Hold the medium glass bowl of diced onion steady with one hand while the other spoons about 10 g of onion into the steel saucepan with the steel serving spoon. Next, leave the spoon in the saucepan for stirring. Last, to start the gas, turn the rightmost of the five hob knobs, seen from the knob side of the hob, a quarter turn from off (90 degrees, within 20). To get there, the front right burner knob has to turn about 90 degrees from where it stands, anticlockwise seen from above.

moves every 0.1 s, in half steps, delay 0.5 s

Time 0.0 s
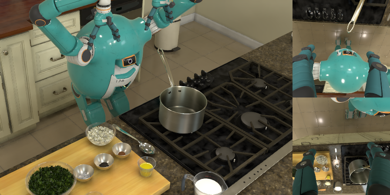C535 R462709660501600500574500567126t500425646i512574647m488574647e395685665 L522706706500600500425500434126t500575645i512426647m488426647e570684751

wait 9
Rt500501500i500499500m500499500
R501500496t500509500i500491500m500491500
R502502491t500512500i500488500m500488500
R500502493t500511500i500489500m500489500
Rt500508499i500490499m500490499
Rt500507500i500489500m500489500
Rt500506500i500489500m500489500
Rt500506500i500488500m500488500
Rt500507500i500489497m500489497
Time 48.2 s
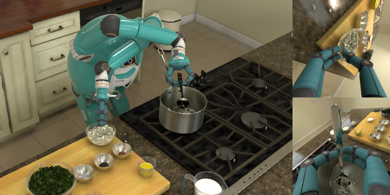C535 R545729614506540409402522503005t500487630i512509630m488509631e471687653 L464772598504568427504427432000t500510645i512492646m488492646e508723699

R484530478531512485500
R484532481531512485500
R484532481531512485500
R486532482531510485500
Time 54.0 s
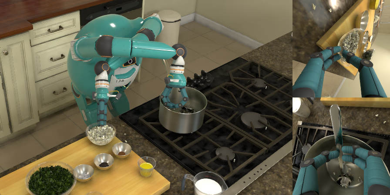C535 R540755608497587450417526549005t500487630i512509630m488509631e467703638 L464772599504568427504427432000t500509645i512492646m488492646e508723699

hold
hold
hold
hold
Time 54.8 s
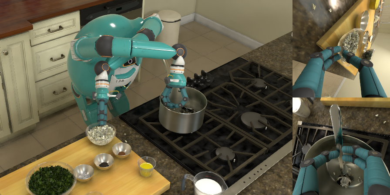C535 R540755608497587450417526549005t500487630i512509630m488509631e467703638 L464772599504568427504427432000t500509645i512492646m488492646e508723699

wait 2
Ri500497499 Lt500491496i500506498m500506498
Rt500502498i500500499m500500499 Lt500496498i500503499m500503499
Rt500496499i500506500m500506500 Lt500501500i500499500m500499500
Rt500492499i500511500m500511500 Lt500502500i500498500m500498500
Rt500491500i500511501m500511500 Lt500503500i500496500m500497500
Rt500492500m500508500 Lt500503500i500495500m500496500
Rt500494500 Lt500510499i500489500m500489500
hold
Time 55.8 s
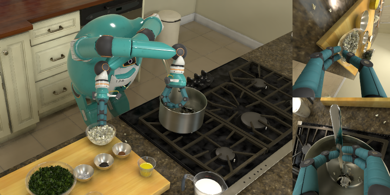C535 R540755608497587450417526549005t500487630i512509630m488509631e467703638 L464772599504568427504427432000t500509645i512492646m488492646e508723699

Rt500500501i500502500 Lt500507500
Rt500502500
Ri500503500
hold
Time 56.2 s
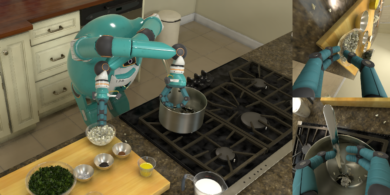C535 R540755608497587450417526549022t500480630i512518631m488518630e467703638 L464772598504568427504427432006t500513646i512490646m488490646e508723699

hold
R500486503
R498470506
R497460508501500498500 L499496504
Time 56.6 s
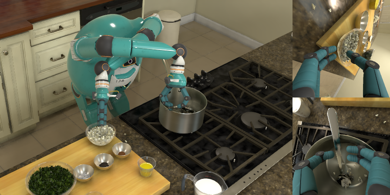C535 R540755608497587450417526549027t500476630i512520630m488521631e467703638 L464772598504568427504427432025t500522645i512480646m488480646e508723699

R494460505501502498500i500499500 L499490512
R484458498505506496500 L501486513
R474458491508508493500e473480500 L499488512
R479474492506506495500 L498492509
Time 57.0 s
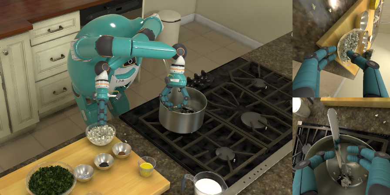C535 R540754609497587450417526549027t500478629i512521630m488521631e467703638 L464772598504568427504427432025t500522645i512480646m488479646e508723699

R491490498
hold
hold
hold
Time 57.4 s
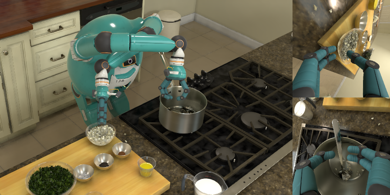C535 R539745610498588452418526551027t500478629i512522630m488521631e465699639 L464771600504568427504427432025t500522645i512480646m488479646e510721700

hold
hold
hold
R472482487508508493500 L501494506
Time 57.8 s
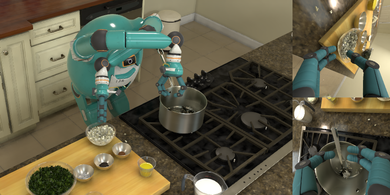C535 R536741609499589454420527554026t500478629i512521630m488521631e462697639 L464769601504568427504427432025t500522645i512480646m488479646e510719700

R443464473515516486500 L499486512
R424456464520520483500 L497474518
R420458464521522481500 L497468525
R418464463521524481500 L505458531503502500500
R417472461521524481500 L510450537504504498500
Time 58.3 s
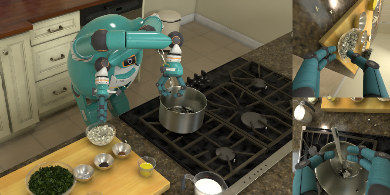C535 R536741609499589454420527554026t500478629i512521630m488521631e462697639 L464770601504568427504427432025t500522645i512480646m488479646e510719700

R417478461523524479500 L520444544507508498500
R417484461524522481500e425512490 L528438553511512495500
R418488460523522482500 L542438558515516496500
R417490461521524481500 L552438561518520496500
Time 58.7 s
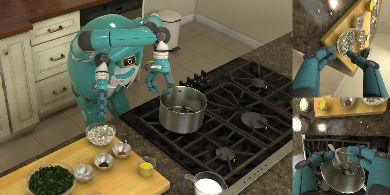C535 R521733602505594467432527568026t500478629i512521630m488521631e447697634 L464765605504568427504427432025t500522645i512480646m488479646e513714702

R417496461521524481500 L560442564520522493500
R417492461521522481500 L562440565521522491500
R417492461523522482500 L560440567523524492500
R417494461523524482500 L560442567522524494500
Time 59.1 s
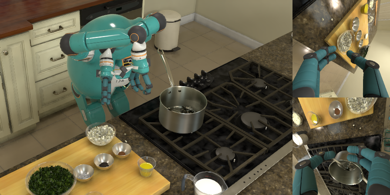C535 R503728594515597482450523583026t500478629i512521630m488521631e430699631 L468753615501571430498430429025t500522646i512480646m488479646e522703706

R417494461521524481500 L564444564522524494500
R422494465520522483500 L564448564521522491500
R453496480513514489500 L567456564520522493500
R485498494504504495500 L573464563519522494500
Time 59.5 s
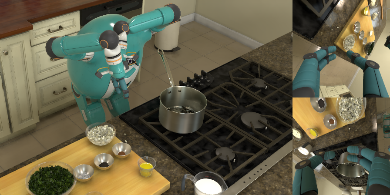C535 R485726586527596494468515594026t500478629i512521630m488521631e416704630 L480739629495580440483441421025t500522646i512480646m488479646e539695714

L583476563519520494500
R503500500 L586486563519518494500
L584494561518518493500e550504544
L585498560516518495500
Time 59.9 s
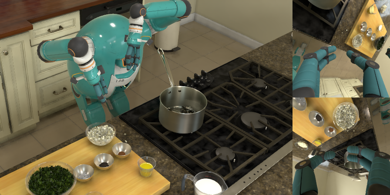C535 R469725579539592503484503599026t500478629i512521630m488521631e408708630 L492728642490588453468452418025t500522646i512480646m488479646e551692722

L589500561516516495500
L589500561516516495500
L588502559516516495500
L583506559515516493500
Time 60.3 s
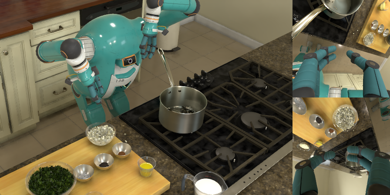C535 R465725577543590505488500599026t500478629i512521630m488521631e407709630 L510721658488594468451467419025t500522646i512480646m488479646e563693730

L578518552515516493500e534514542
L572532543514514495500e526504546
L564550532511510495500e526514542
Re500494503 L552564523508508496500e530530530
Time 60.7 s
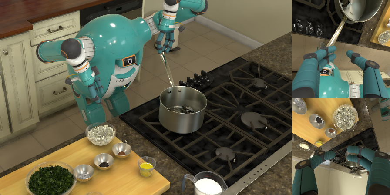C535 R465725577543590505488500599026t500478629i512521630m488521631e407709630 L530721672489597480440478423025t500522646i512480646m488479646e574695740

L539578514507506498500e530538520
L525586506504504498500e528540513
L513590499503504500500e521534508
L501584496e516530502
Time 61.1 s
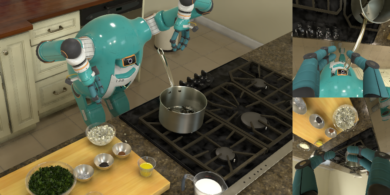C535 R465724577543590505488500599026t500478629i512521630m488521631e407709630 L547725684492599492430488429025t500522646i512480646m488479646e582698750

L486578492
L475574489
L471572489
L471566489
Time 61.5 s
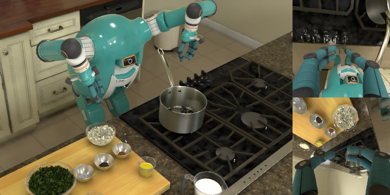C535 R465724577543590505488500599026t500478629i512521630m488521631e407708631 L556741687493600497427493432025t500522646i512480646m488479646e588706755

L480540493
hold
hold
hold
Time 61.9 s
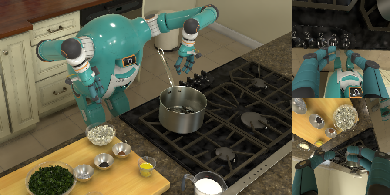C535 R465725577543590505488500599026t500478629i512521630m488521631e407708631 L554759686493600497426493433025t500522646i512480646m488479646e591712754

L497516498
L492532497
L492534497501502498500
L495528496
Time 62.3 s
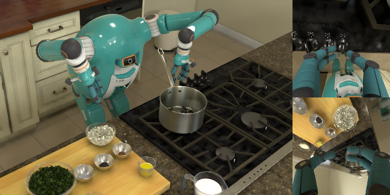C535 R465724577543590505488500599026t500478629i512521630m488521631e407708631 L550768684493600497426493433025t500522646i512480646m488479646e591716750

L498524499500500500500
L500520500e502504501
L500510500e500500500
Le500500500
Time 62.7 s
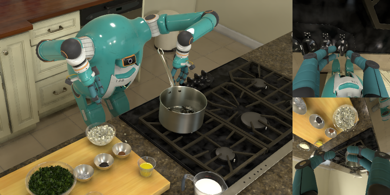C535 R465725577543590505488500599026t500478629i512521630m488521631e407708631 L549773684493600497426493433025t500522646i512480646m488479646e592718750

L500500500
hold
Lt500496500i500503500m500503500
Lt500495500i500504500m500504500
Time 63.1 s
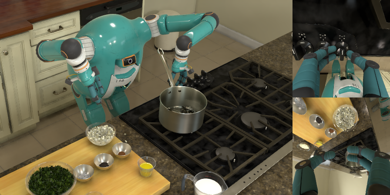C535 R465725577543590505488500599026t500478629i512521630m488521631e407708631 L549778683493600498426494433025t500522646i512480646m488479646e592720749

Lt500495500m500504500
Lt500495500i500504500m500504500
Lt500495500i500504500m500504500
Lt500495500m500504500
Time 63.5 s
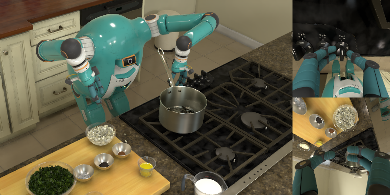C535 R465724577543590505488500599026t500478629i512521630m488521631e407708631 L549778683493600498426494433025t500522646i512480646m488479646e592720748

Lt500500499i500504501m500504501
Lt500501499i500504500m500504500
Li500504500m500505500
Li500505500m500506500
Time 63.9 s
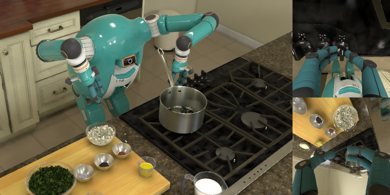C535 R465725577543590505488500599026t500478629i512521630m488521631e407708631 L549778683493600498426494433015t500516646i512484646m488484646e592720749

Li500505500m500505500
Li500505500m500501500
Lt500496499i500503499m500504498
Lt500488496i500508496m500510496
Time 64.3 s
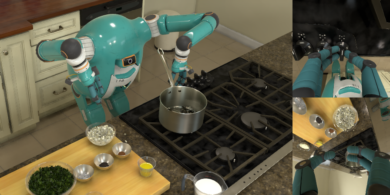C535 R465725577543590505488500599026t500478629i512521630m488521631e407708631 L549777683494600498426494433011t500516645i512488647m488488647e592720748

Lt500481492i500513493m500515493
Lt500480490i500515492m500517492
Lt500480490i500516492m500517491
Lm500517492
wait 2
L498498499502474501500
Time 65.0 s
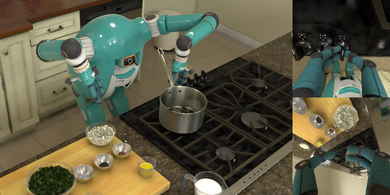C535 R465725577543590505488500599026t500478629i512521630m488521631e407708631 L549778684494600498426494433005t500514645i512492646m488492647e592720749

L498500499502448501500
L498500499503428502500e495482504
L498498499506412502500
L500498497506404502500
L500500497504400501500
L501498496504400501500t500482491m500519490
L500500493503406502500e493482502
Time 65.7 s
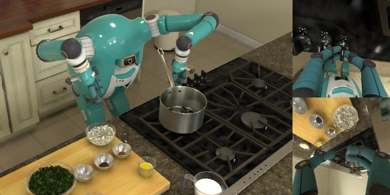C535 R465724577543590505488500599026t500478629i512521630m488521631e407708631 L549778684494600498440494421005t500514645i512492646m488492647e592719749

L500500493503420502500
L502498494503436502500
L503498492502456501500
L503498492500474500500
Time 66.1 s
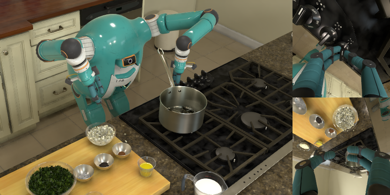C535 R465724578543590505488500599026t500478629i512521630m488521631e407708631 L549778684494600498504498400005t500513644i512492646m488491647e591715749

L503498492498488499500
hold
Lt500484493i500518492m500521490
hold
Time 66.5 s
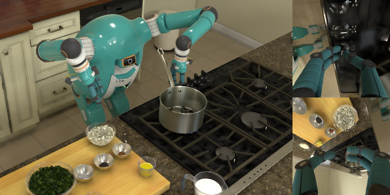C535 R465724578543590505488500599026t500478629i512521630m488521631e407708631 L548778685493600499560503420005t500512644i512491646m488490647e589712750

hold
hold
hold
hold
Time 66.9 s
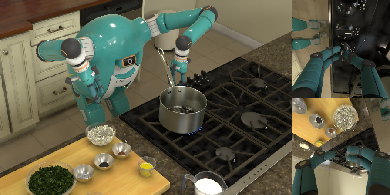C535 R465724578543590505488500599026t500478629i512521630m488521631e407708631 L548778685493600498569503427005t500512644i512491646m488490647e589712750

Lt500491496i500510496m500512495
Lt500499500i500501500m500501500
L504496491t500501500i500499500m500499500
L505492494t500503500i500498500m500498500
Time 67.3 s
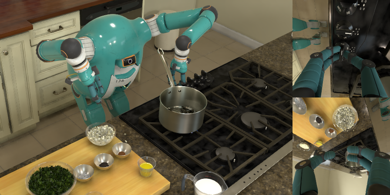C535 R465724578543590505488500599026t500478629i512521630m488521631e407708631 L548778685493600498569503427005t500512644i512491647m488490647e589712750

L507478498t500504500i500498499m500498499
L512464501t500508500i500493498m500493498
L521450505t500506501i500492498m500493498
L530442510i500494499m500494499
L538434513i500497500m500498500e499478529
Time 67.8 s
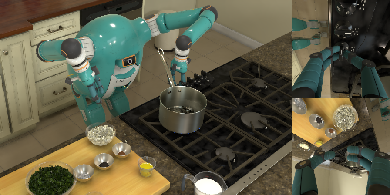C535 R465724578543590505488500599026t500478629i512521630m488521631e407708631 L548777684494600498569503428007t500513645i512489647m488488648e589712750

L537434514e498476530
L525458511m500501500
hold
L501500498
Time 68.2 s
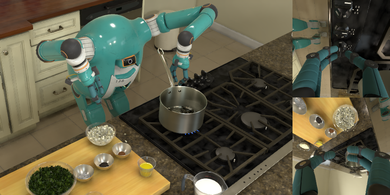C535 R465725577543590505488500599026t500478629i512521630m488521631e407708631 L551770684494600497569503428020t500519645i512482646m488482647e589709752

hold
L500500500500498500500
hold
hold
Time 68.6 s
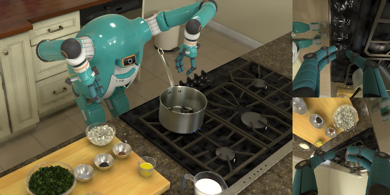C535 R465724577543590505488500599026t500478629i512521630m488521631e407708631 L558758687494600497569502428024t500521645i512479646m488479647e589705758

hold
hold
hold
hold
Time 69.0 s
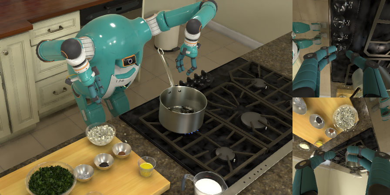C535 R465725577543590505488500599026t500478629i512521630m488521631e407708631 L558757687494600497569503428024t500521645i512479646m488480647e589705758

hold
hold
hold
hold
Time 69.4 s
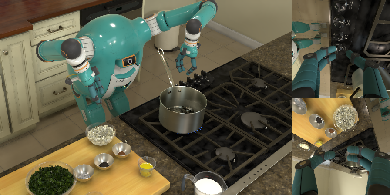C535 R465725577543590505488500599026t500478629i512521630m488521631e407708631 L558757687494600497569503428024t500521645i512479646m488480647e589705758

hold
hold
hold
hold
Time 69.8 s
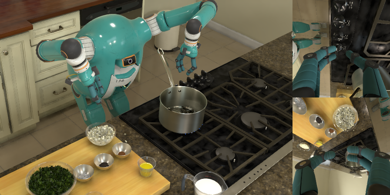C535 R465725577543590505488500599026t500478629i512521630m488521631e407708631 L558757687494600497569503428024t500521645i512479646m488480647e589705758

done
